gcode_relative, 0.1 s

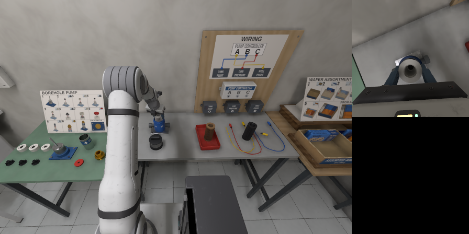R 25 -655 128, -10 -32 -94, -95 31 0, 54. Base. Head -91 41. Camera -78 66 749, -2 -75 -66, -100 2 0

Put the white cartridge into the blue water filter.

G91 G1 X0.0 Y0.0 Z0.0 A0.0 B0.0 C0.0 S79.2
